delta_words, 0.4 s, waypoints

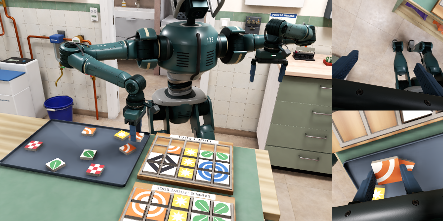R -100 577 908, -1 100 -1, -26 -1 -97, 47. L 428 396 1078, 1 100 0, -100 1 -5, 110. Base. Camera 640, 1 46 89, 100 -3 0

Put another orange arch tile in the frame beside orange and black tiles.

R right 83 down 2 near 31 ccw 3 close 9 L right 0 tipaway 0 B500500500
